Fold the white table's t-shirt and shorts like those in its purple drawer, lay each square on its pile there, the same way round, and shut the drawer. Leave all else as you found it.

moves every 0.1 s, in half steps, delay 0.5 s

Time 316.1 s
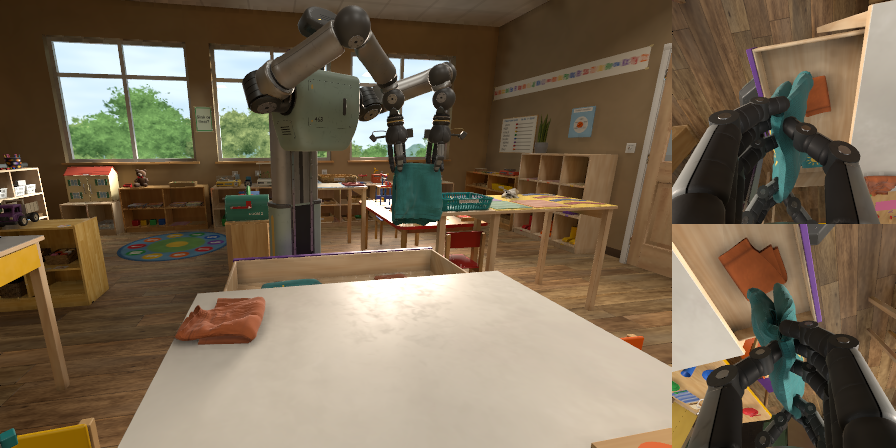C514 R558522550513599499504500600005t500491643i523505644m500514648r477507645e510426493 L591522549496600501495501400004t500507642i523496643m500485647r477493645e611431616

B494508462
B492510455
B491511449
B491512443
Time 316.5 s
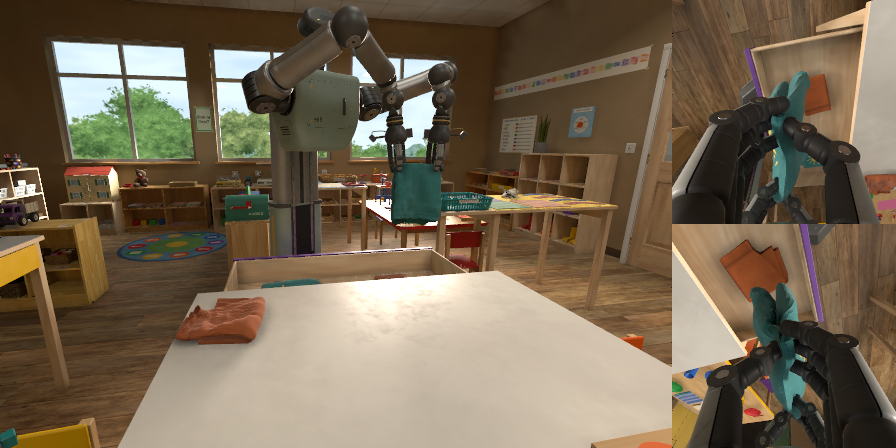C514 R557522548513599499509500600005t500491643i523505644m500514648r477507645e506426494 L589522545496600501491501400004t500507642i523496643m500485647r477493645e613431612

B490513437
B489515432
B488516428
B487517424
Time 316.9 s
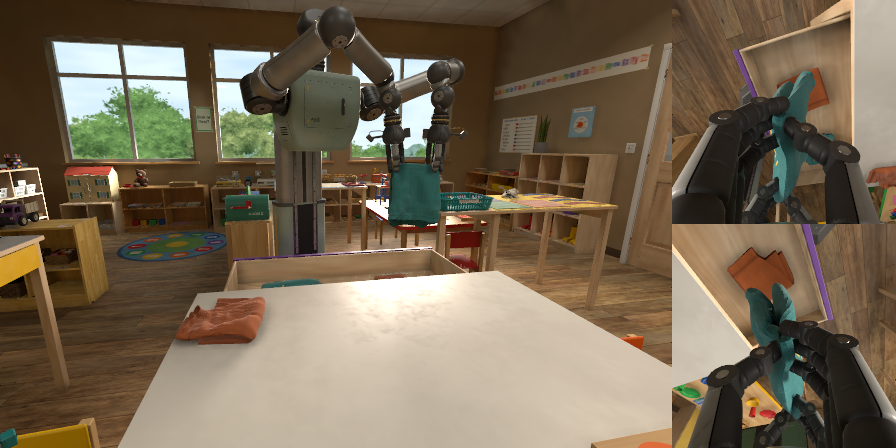C514 R554522543513599497520500598005t500491643i523505644m500514648r477507645e495426495 L585522536496600501480501402004t500507642i523496643m500485647r477493645e616431598

B487517421
B487517420
B487517419
Li500501500 B486518417
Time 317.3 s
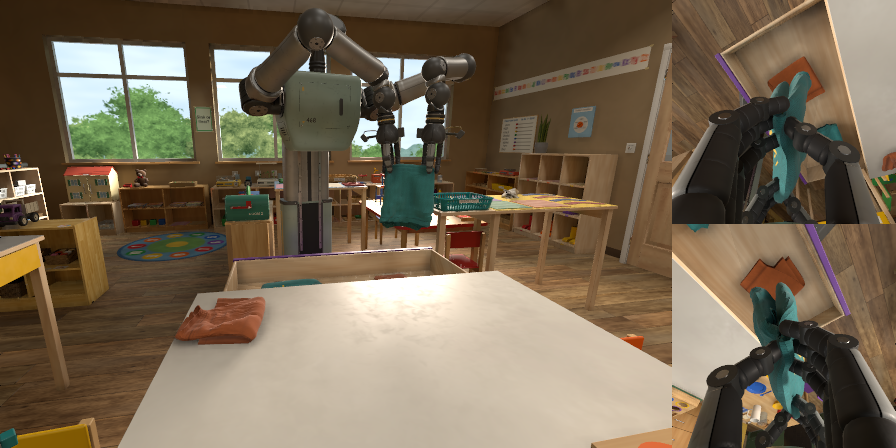C514 R546522536512599495539500592005t500491643i523505644m500514648r477507645e479426500 L576522523497600502461501408004t500507642i523496643m500485647r477493645e619431577

B487518417
Lt500490495 B487519417
B487518419
B487517421
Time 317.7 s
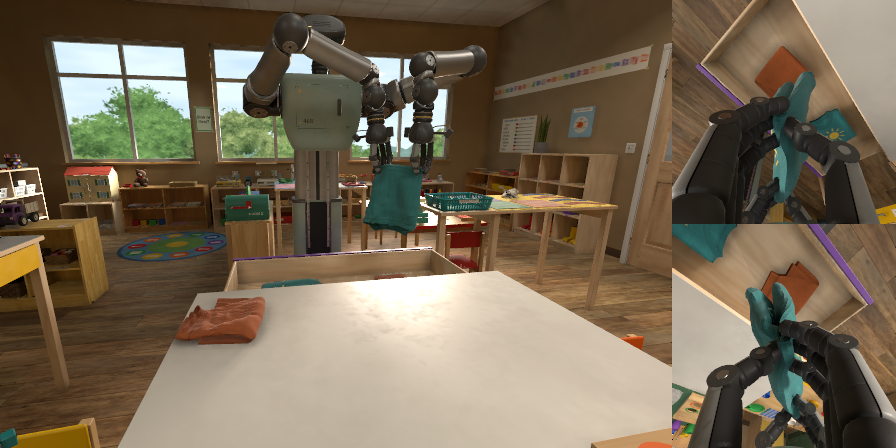C514 R534522528510599491562500578005t500491643i523505644m500514648r477507645e461426510 L559522508497600503437501422004t500507642i523496643m500485647r477493645e615431551

B487516424
B488516426
B489515432
B489514436
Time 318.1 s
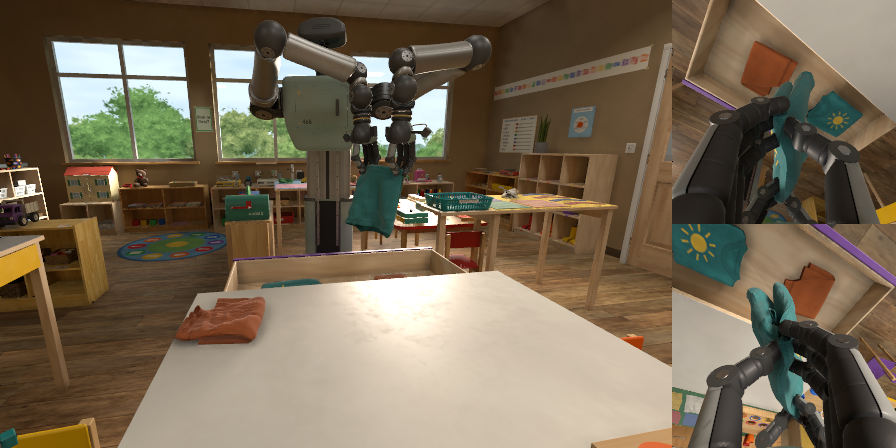C514 R523522524508599489578500563005t500491643i523505644m500514648r477507645e446426525 L543522499498600504422501438004t500507642i523496644m500485647r477493645e606431526

B490513441
B491512447
B492510454
B493508460
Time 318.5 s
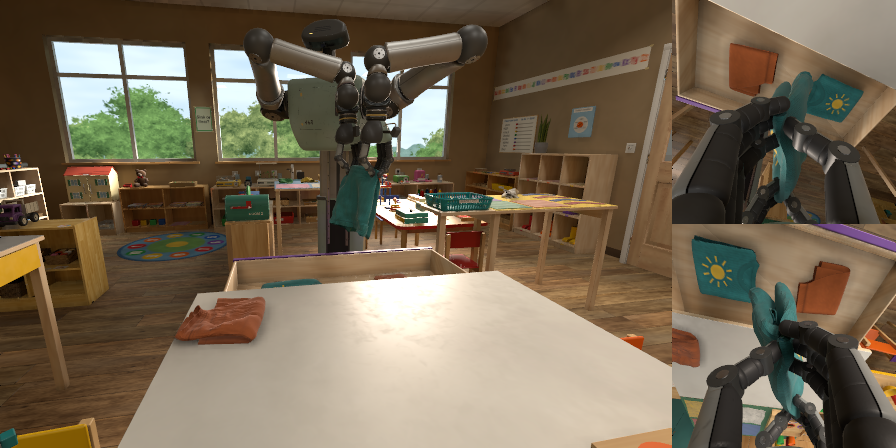C514 R510522523506599488590500543005t500491643i523504644m500514648r477507645e436426541 L524522494499600504410501457004t500507642i523496644m500485647r477493645e592431506

B495507466
B496505474
B497504482
B498502489
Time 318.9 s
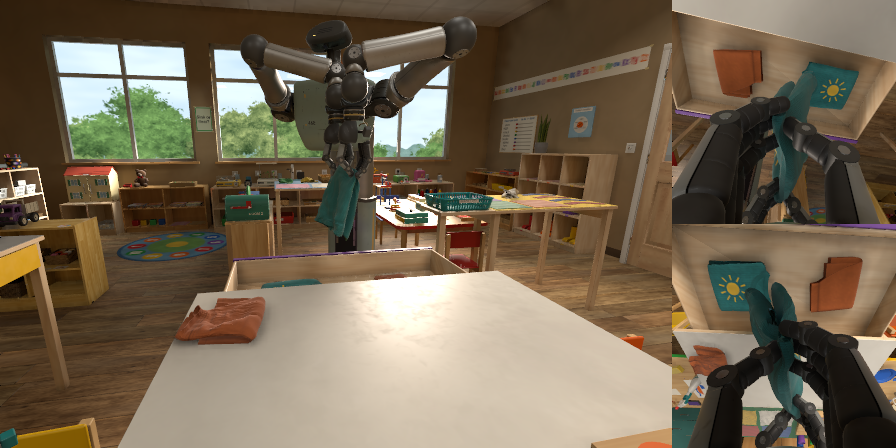C514 R502522524503599487596500527005t500491643i523504644m500514648r477507645e432426554 L510522493500600504404501473004t500507642i523496644m500485647r477493645e579431494

hold
hold
hold
hold
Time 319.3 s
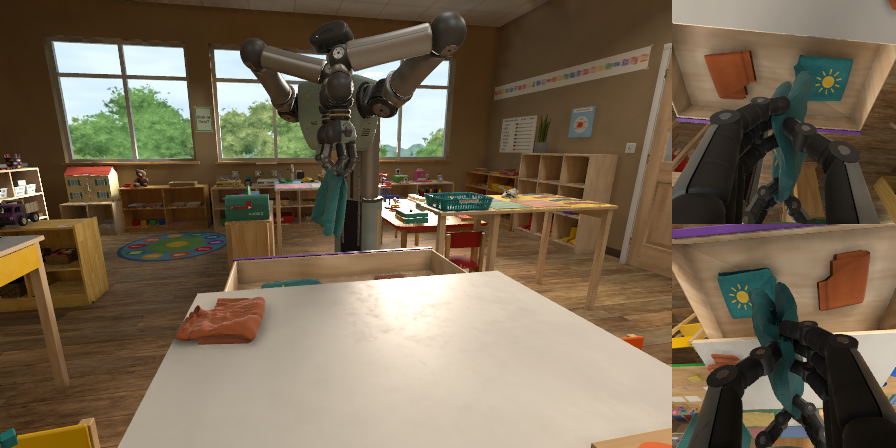C514 R496522526502599487599500517005t500491643i523504644m500514648r477507645e430426560 L501522494500600504401501483004t500506642i523496644m500485647r477493645e572431488

hold
hold
hold
hold
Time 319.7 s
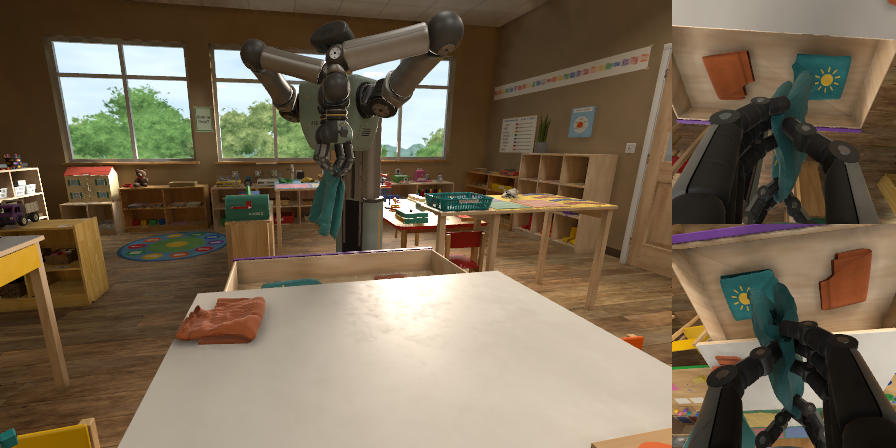C514 R496522526502599487599500516005t500491643i523504644m500514648r477507645e430426561 L501522494500600504401501484004t500506642i523496644m500485647r477493645e571431488

hold
hold
hold
hold
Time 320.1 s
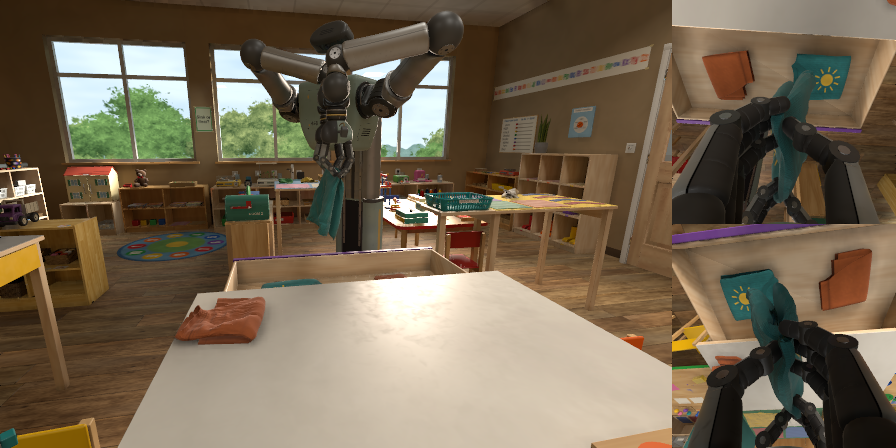C514 R496522526502599487599500516005t500491643i523504644m500514648r477507645e430426561 L501522494500600504401501484004t500506642i523496644m500485647r477493645e571431488

R500504503 L500504503
R500514503e500518500 L500514503e499518498
R500526503e500532500 L500526503e500532500
R500536503e500540500 L500536503e500540500
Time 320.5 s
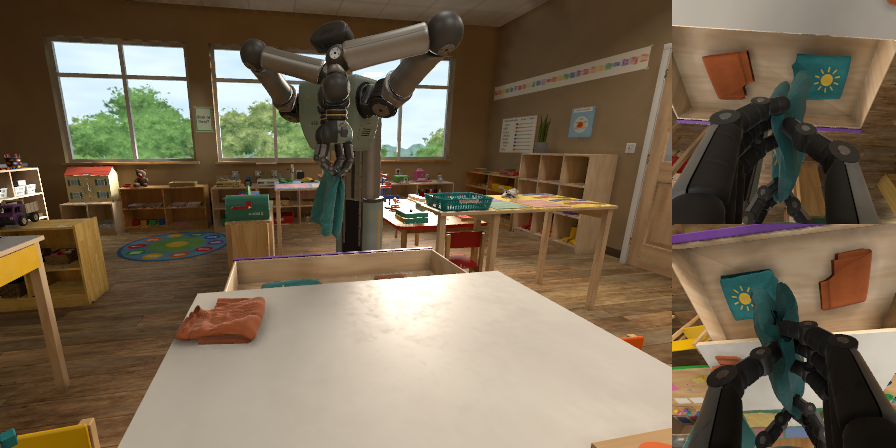C514 R496522526502599487599500516005t500491643i523504644m500514648r477507645e430426561 L501522494500600504401501484004t500506642i523496644m500485647r477493645e571431488

R500544503e500544497 L500544503e499544498
R499550506e500548497 L500550503e498546497
R499548506e500546497 L500548503e498546497
R500538503e500540500 L500538503e499540498
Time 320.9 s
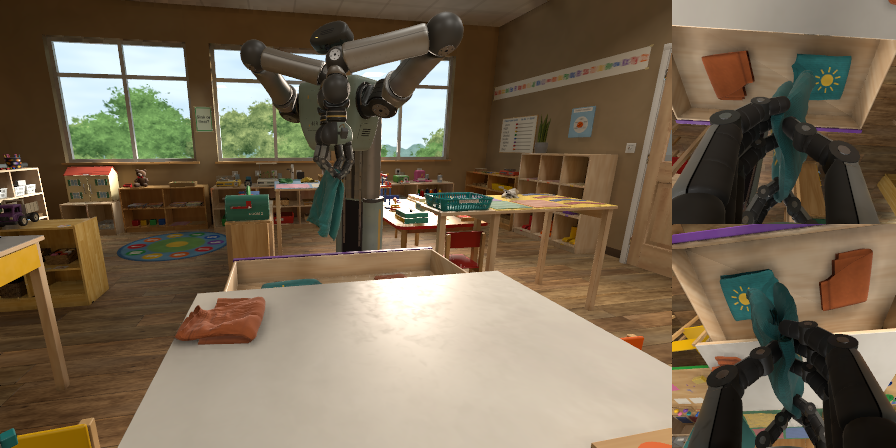C514 R496525526502599487599500516005t500491643i523504644m500514648r477507645e430429561 L501524494500600504401501484004t500506642i523496644m500485647r477493645e571435488

R500536503e500540500 L500534503e500540500
R501538504e500542500 L501538504e500542500
R501538504e500544500 L501540504e499542498
R500534503e500540500 L500536503e500540500
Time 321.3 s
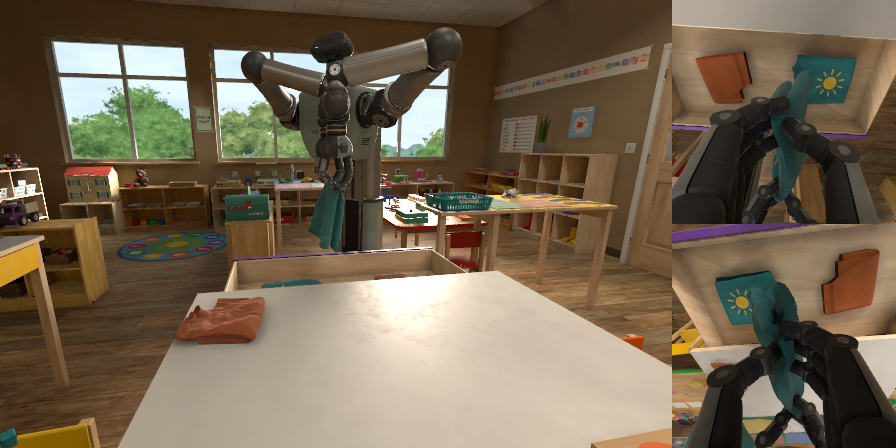C514 R496535526502599487599500516005t500491643i523504644m500514648r477507645e430439560 L501535494500600504401501484004t500506642i523496644m500485647r477493645e571444488

R500536503e500540500 L498536501e500540500
R498540504e500542500 L500540503e499544498
R498540504e500542500 L500538503e499542498
R500538503e500540500 L500536503e500540500
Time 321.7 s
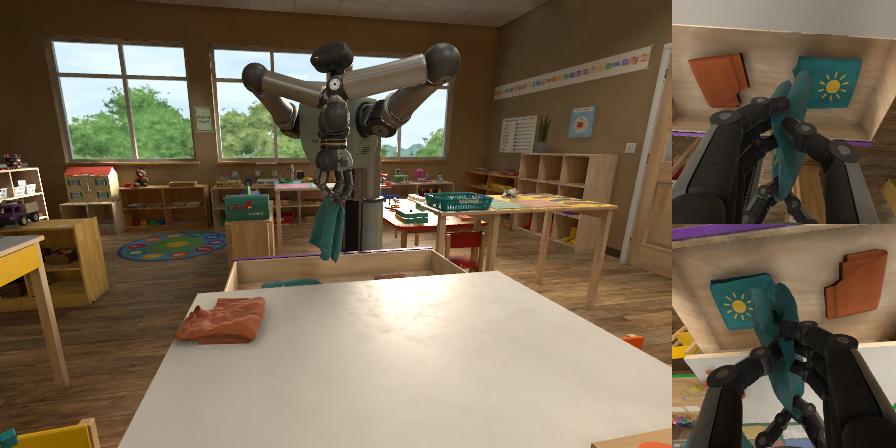C514 R496544526502599487599500516005t500491643i523504644m500514648r477507645e430448560 L501544494500600504401501484004t500506642i523496644m500485647r477493645e571453488

R500538503e500542500 L500538503e500540500
R500538503e500542500 L500540503e499542498
R500536503e500540500 L500536503e500542500
R500526503e500534503 L500526503e501536502
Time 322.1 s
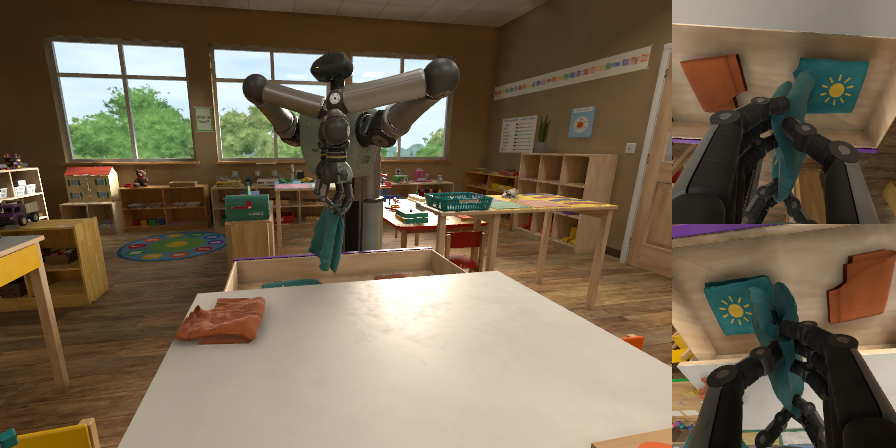C514 R496553526502599487599500516005t500491643i523504644m500514648r477507645e430457560 L501553494500600504401501484004t500506642i523496644m500485647r477493645e571462488

R501512504e500522503 L500512503e501522502
hold
hold
hold
